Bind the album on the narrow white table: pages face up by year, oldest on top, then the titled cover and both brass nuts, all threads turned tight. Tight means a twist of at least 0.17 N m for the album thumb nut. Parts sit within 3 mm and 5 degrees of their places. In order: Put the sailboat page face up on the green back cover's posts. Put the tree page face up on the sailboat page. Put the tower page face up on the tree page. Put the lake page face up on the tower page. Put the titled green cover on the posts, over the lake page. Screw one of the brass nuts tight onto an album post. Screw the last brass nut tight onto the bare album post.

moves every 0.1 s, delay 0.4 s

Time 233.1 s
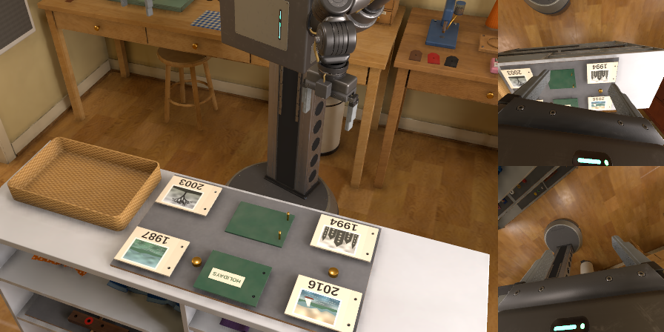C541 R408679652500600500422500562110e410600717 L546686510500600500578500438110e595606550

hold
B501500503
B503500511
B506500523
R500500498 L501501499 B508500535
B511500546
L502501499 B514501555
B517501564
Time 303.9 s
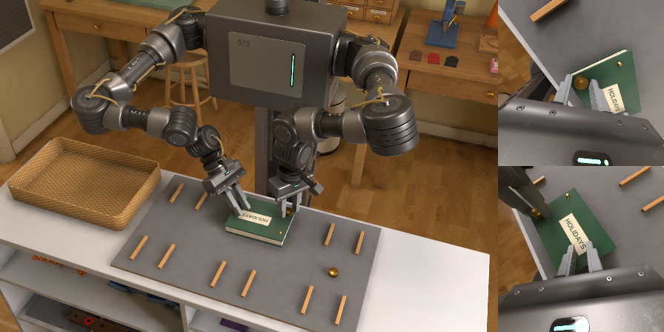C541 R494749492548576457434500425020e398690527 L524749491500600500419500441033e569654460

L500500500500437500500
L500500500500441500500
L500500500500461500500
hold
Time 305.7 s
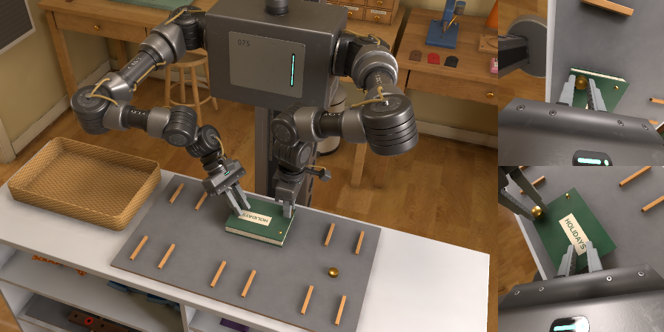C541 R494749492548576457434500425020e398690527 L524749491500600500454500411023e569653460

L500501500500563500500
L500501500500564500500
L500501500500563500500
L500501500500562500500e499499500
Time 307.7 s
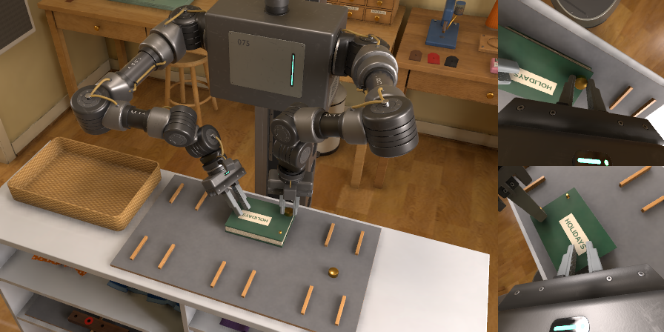C541 R494749492548576457434500425020e398690527 L524749491500600500598500478022e569654460

L500500499500475500511
L500500499500450500500
L500501499500438500500
L500501500500437500500e498499501
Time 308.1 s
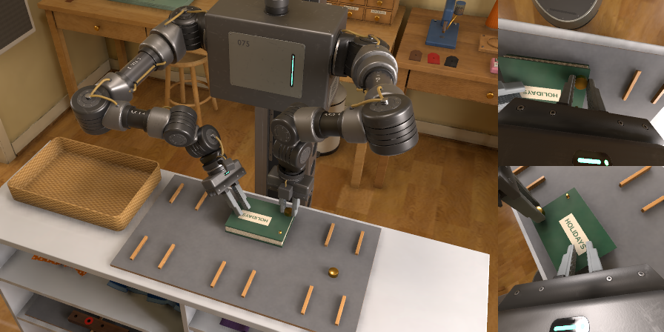C541 R494749492548576457434500425020e398690527 L524749491500600500590500456022e569653460

L500500500500437500500
L499499500500437500500
L499500500500436500500
L500500499500437500500e500500500
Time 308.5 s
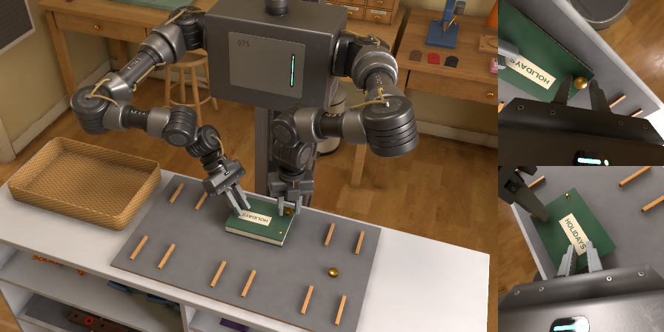C541 R494749492548576457434500425020e398690527 L524749491500600500598500520033e569654460

L500500499500437500500
L500500500500438500500
L500501500500438500500e498499501
L500501500500437500500
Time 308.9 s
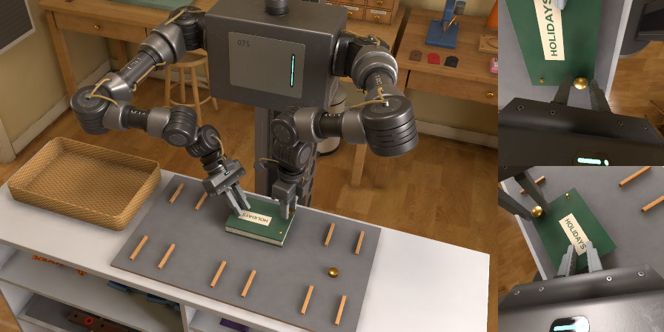C541 R494749492548576457434500425020e398690527 L524749491500600500545500589033e569654460

L500500500500437500500
L500500500500438500500
L500500499500437499500e500498499
L500500499500437499500
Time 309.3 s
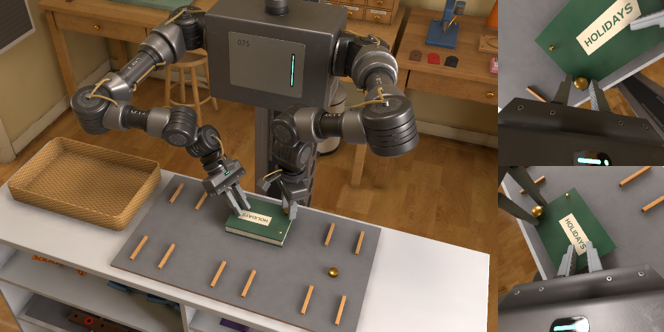C541 R494749492548576457434500425020e398690527 L524749491500600500459500591033e569654460

L500500500500437500500
L500500501500438500500e500499500
L500500500500437500500
L500500499500437500500
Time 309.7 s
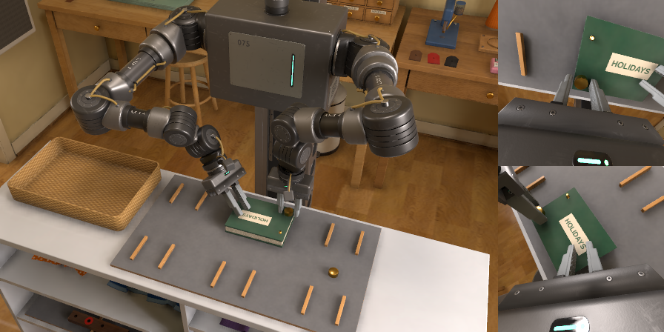C541 R494749492548576457434500425020e398690527 L524749491500600500403500525033e569654460

L500500499500437500500e501501500
L500500500500437500500
L500500500500437500500e498498501
L500501500500437500500
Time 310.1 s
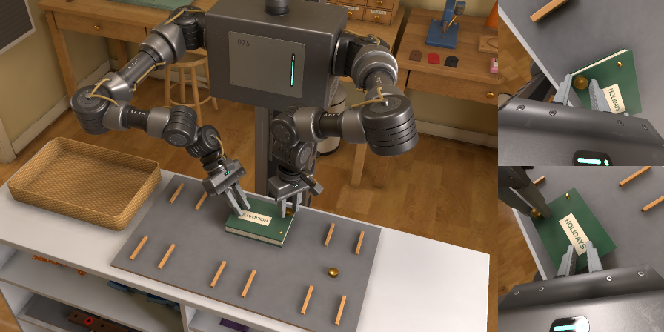C541 R494749492548576457434500425020e398690527 L524749491500600500419500441033e569654460

L500500500500437500500
L500500500500441500500
L500500500500462500500e500498500
L500501500501484500500
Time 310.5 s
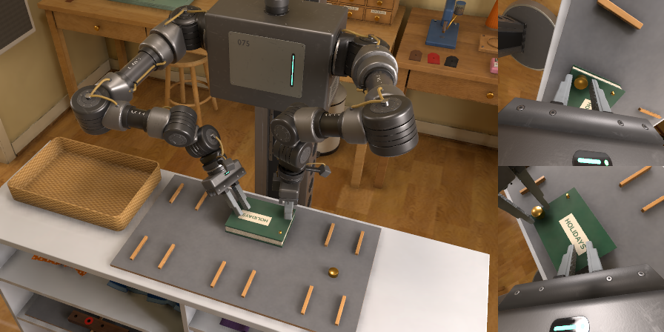C541 R494749492548576457434500425020e398690527 L524749491500600500495500400033e569654460

hold
L500500499500500500500
L500500499500505500483
L500500500500525500500
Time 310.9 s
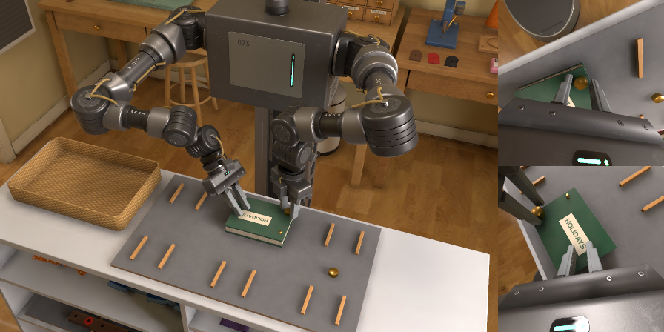C541 R494749492548576457434500425020e398690527 L524749491500600500558500418033e569654460

L499500500500547500500
L499500500500560500500e498500500
L500500500500562500500
L500500500500563500500e500498500
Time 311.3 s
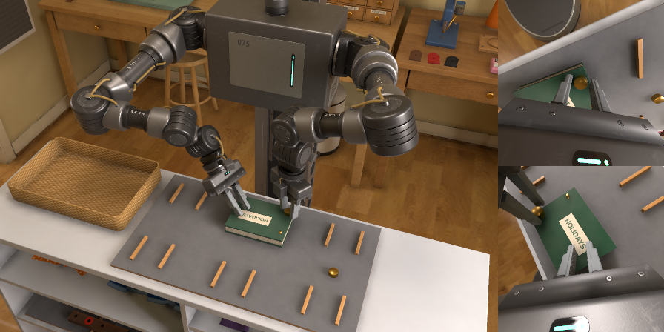C541 R494749492548576457434500425020e398690527 L524749491500600500554500416033e569654460

L500500500500563500500
L500500500500564500490
L500500500500563500500e499499500
L500500500500563500500
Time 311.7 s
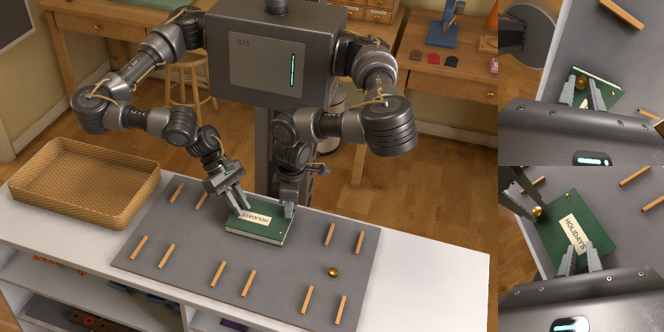C541 R494749492548576457434500425020e398690527 L524749491500600500475500403023e569654460

L500500500500563500500
L500500500500563500500e500499500
L500500500500562500500
L500500500501562500500
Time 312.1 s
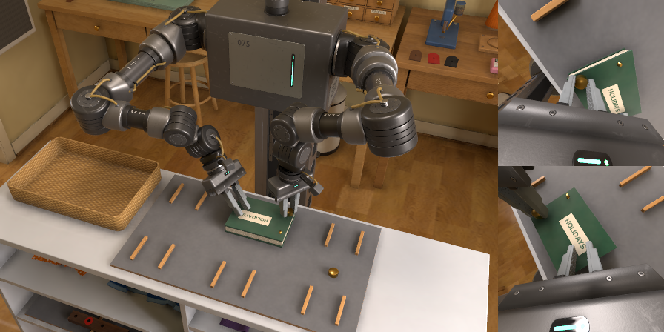C541 R494749492548576457434500425020e398690527 L524749491500600500409500459022e569654460

L500500500501563500500e501499500
L500500500500564500500
L500500500500563500500
L500500500500563500500
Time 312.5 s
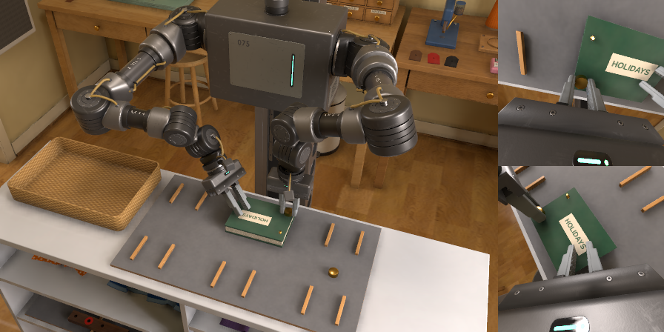C541 R494749492548576457434500425020e398690527 L524749491500600500411500545022e568654460

L500500500501563500500e501499500
L500500500501563500500
L500500500500563500500
L500500500500563500500e500499500
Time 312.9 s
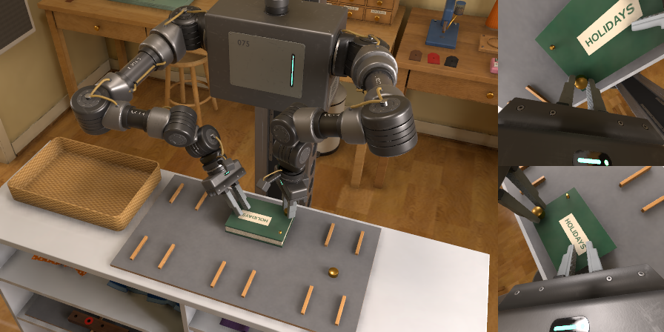C541 R494749492548576457434500425020e398690527 L524749491500600500479500598022e568654460

L500500500501563500500
L500500500501563500500
L500500500500563500500e500500500
L500500500500563500500
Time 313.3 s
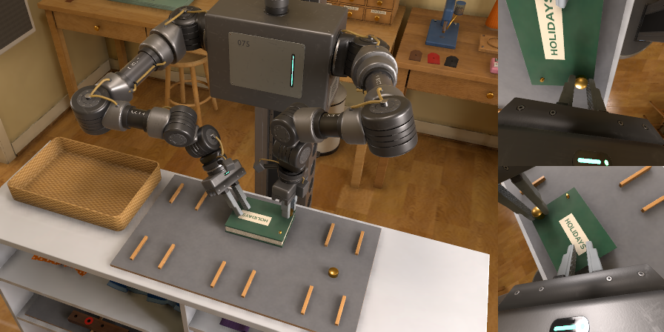C541 R494749492548576457434500425020e398690527 L524749491500600500563500578022e569654460

L500500500500559500500
L500500500500539500500
hold
L500500500500503500500
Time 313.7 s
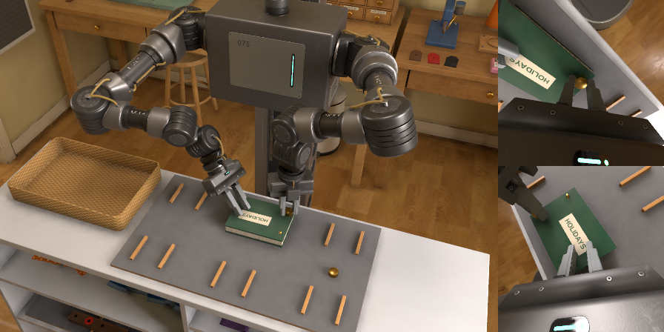C541 R494749492548576457434500425020e398690527 L524749491500600500600500501022e569654460

hold
hold
L500500500500475500511e498497501
L500500500500450500500
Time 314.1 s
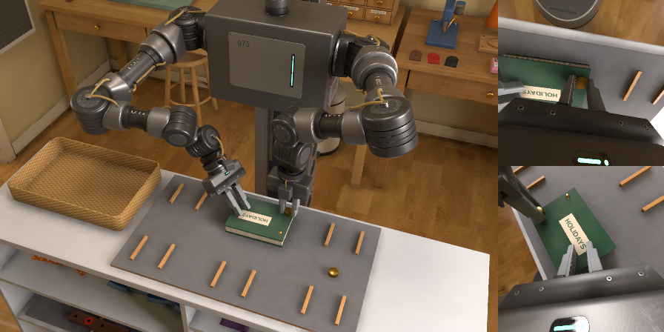C541 R494749492548576457434500425020e398690527 L524749491500600500590500457022e569654460

L500500500500438500500
L500500500500438500500e500500500
L500500499500437500500
L500500499500437500500
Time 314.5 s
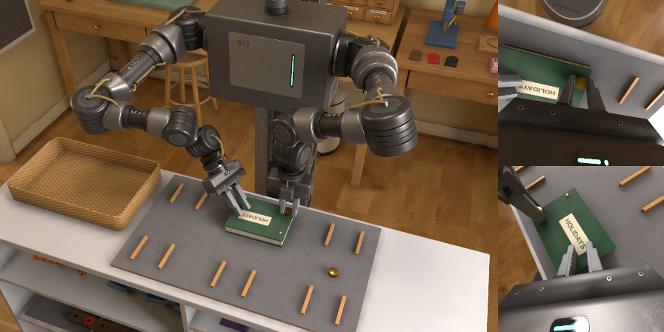C541 R494749492548576457434500425020e398690527 L524749491500600500597500478022e569654460

L500500500500437500500e500499500
L500500500500438500500
L500500500500437500500
L500500500500438500500e500499500
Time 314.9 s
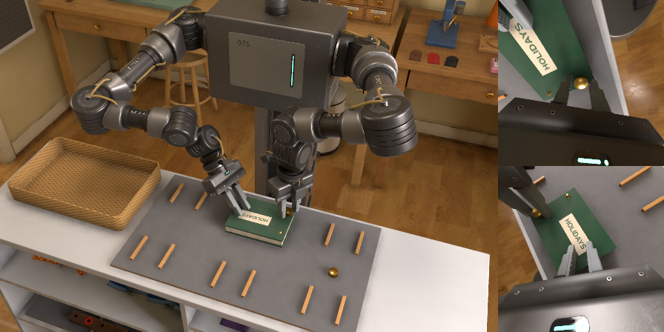C541 R494749492548576457434500425020e398690527 L524749491500600500579500561033e569654460

L500501500500437500500
L500500499500438500500
L500500499500437500500e501501500
L500500500500437500500
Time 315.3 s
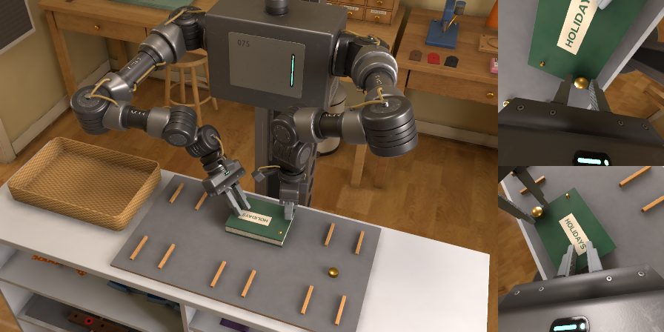C541 R494749492548576457434500425020e398690527 L524749491500600500502500600033e569654460

L500500500500437500500e498498501
L500500500500437500500
L500500500500436499500
L500501500500436499500
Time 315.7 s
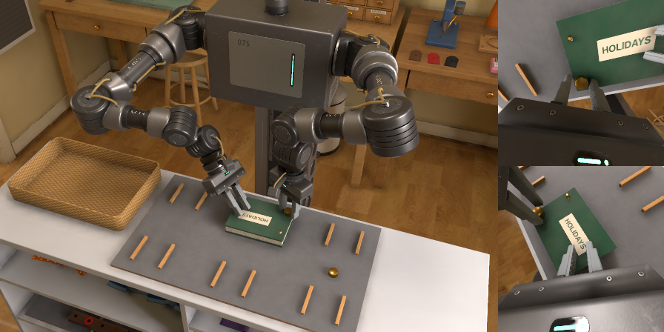C541 R494749492548576457434500425020e398690527 L524749491500600500424500565033e569654460

L499500499500438500500e500498500
L500500500500438500500
L500500500500437500500
L500500500500437500500e500501500
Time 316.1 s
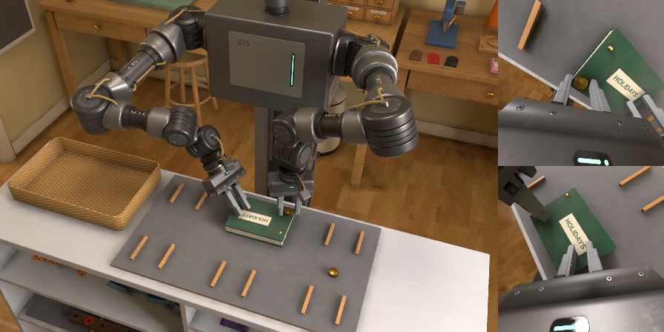C541 R494749492548576457434500425020e398690527 L524749491500600500402500481033e569654460

L500500499500436500500
L500500500500437500500e500498500
L500501500500437500500
L500500500500442500500
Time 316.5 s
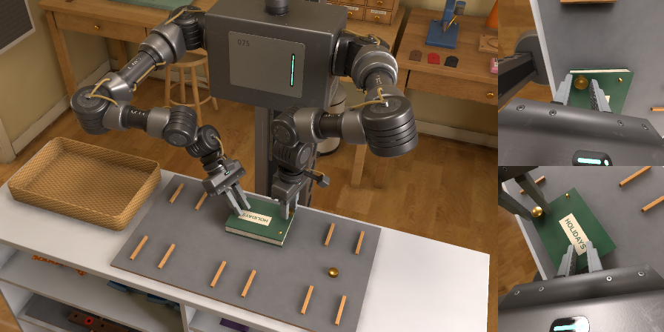C541 R494749492548576457434500425020e398690527 L524749491500600500452500412033e569654460

L500500499500461500500
hold
L500500500500497500500
hold
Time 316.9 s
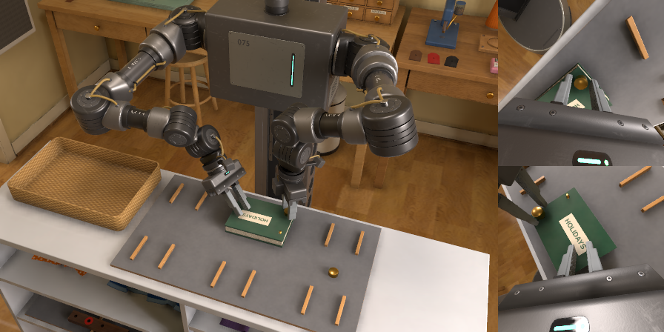C541 R494749492548576457434500425020e398690527 L524749491500600500538500407033e569654460

hold
L499501499500525500483e498498501
L499501499500550500500
L500500500500563500500
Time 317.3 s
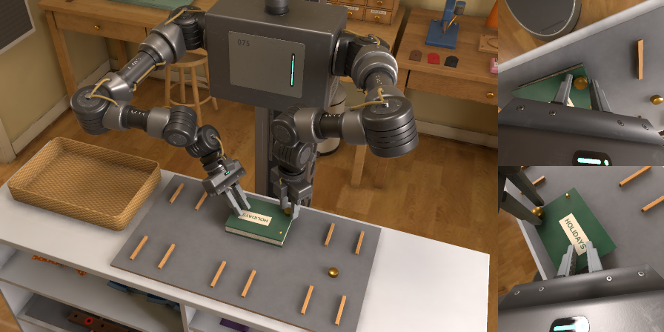C541 R494749492548576457434500425020e398690527 L524749491500600500559500419033e569654460

L500500500500562500500e500499500
L501500500500563500500
L501500500500562500500
L501500500500563499500
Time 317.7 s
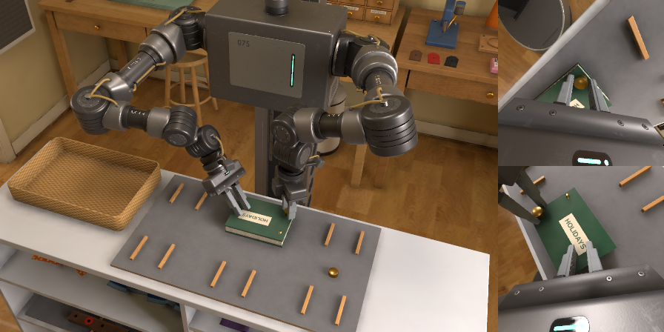C541 R494749492548576457434500425020e398690527 L524749491500600500518500402024e569654460

L501500499500563499490e497498501
L500500499500563500500
L500500499500563500500
L500500499500563500500e500499500
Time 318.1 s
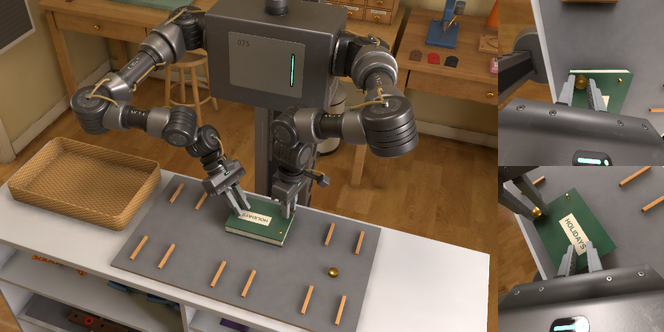C541 R494749492548576457434500425020e398690527 L524749491500600500435500424024e569654460

L500500499500563500500
L500500499500564500500
L500500499500563500500e500499500
L500500499500563500500
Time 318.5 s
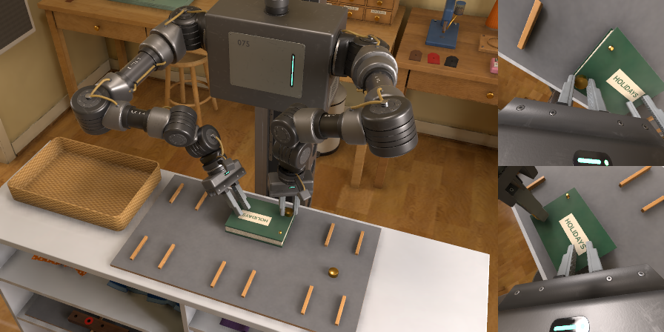C541 R494749492548576457434500425020e398690527 L524749491500600500400500502024e569654460

L500500500500563500500
L499500500500563500500e499499500
L499500500500563500500
L499500500500563500500
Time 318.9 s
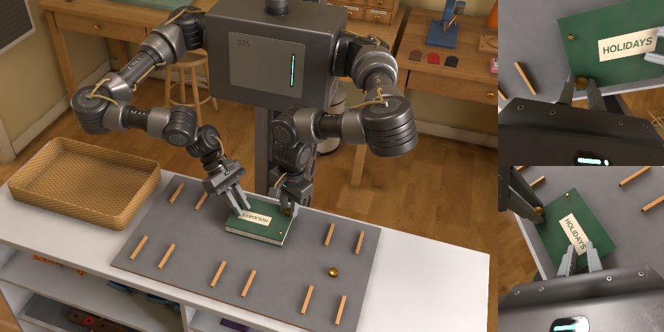C541 R494749492548576457434500425020e398690527 L524749491500600500439500579024e569654460

L499500500501563500500e500499500
L499500500501563500500
L499500500500564500500
L500500501500563500500
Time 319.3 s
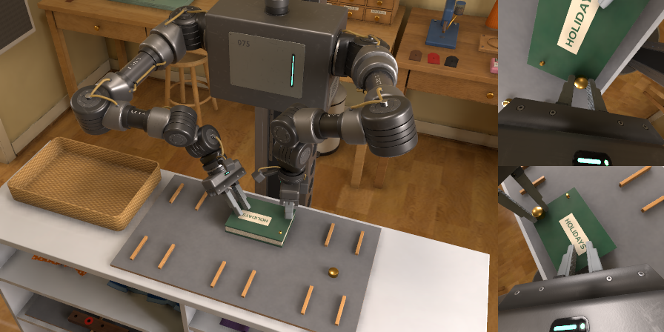C541 R494749492548576457434500425020e398690527 L524749491500600500524500597024e568654460

L500500501501563500500e499499501
L500500501501563500500
L500500501501559500500
L500500500500538500500
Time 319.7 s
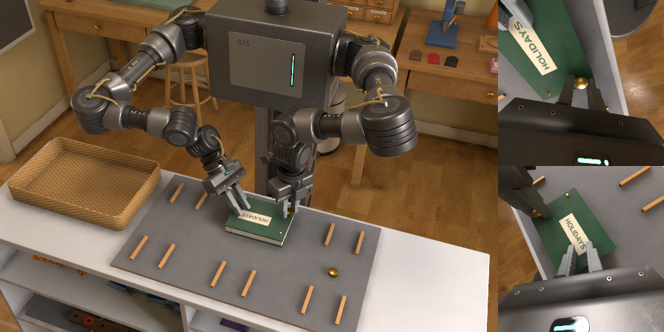C541 R494749492548576457434500425020e398690527 L524750491500600500590500543024e568654460

L500500500500515500500
L500500500500503500500
hold
L500500500500496500510
